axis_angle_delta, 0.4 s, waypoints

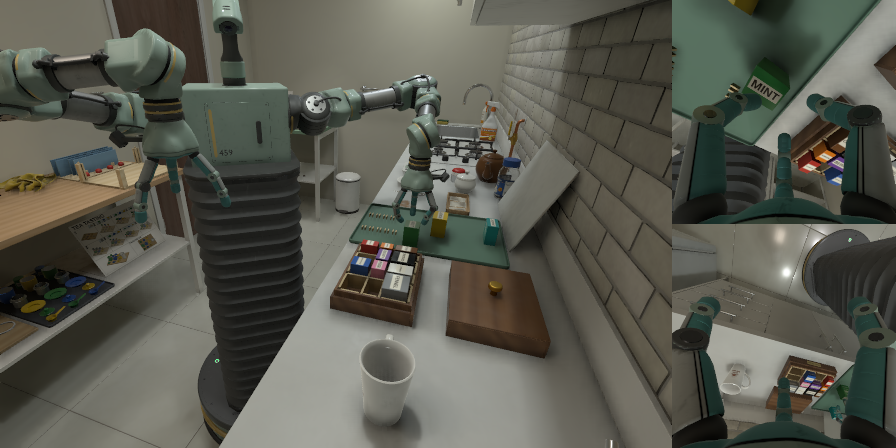R 422 -122 283, 0 0 -100, -70 71 0, 142, tips 0 -82 146, 71 41 146, -71 41 146. L 262 466 109, 0 0 -100, 85 53 0, 59, tips 0 38 146, 32 -19 147, -33 -18 146. Base. Camera 1082 -7 533, -86 25 -44, 27 96 1

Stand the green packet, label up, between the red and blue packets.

right position: 0.0 0.0 0.0; rotation: -0.60 0.53 -0.60 0.4; gripper: 14.2; thumb: 0.0 0.0 0.0; index: 0.0 0.0 0.0; middle: 0.0 0.0 0.0
left position: -2.6 1.7 -0.8; rotation: -0.01 0.05 -1.00 3.3; gripper: 5.9; thumb: 0.0 0.0 0.0; index: 0.0 0.0 0.0; middle: 0.0 0.0 0.0
base: 0.0 0.0 0.0
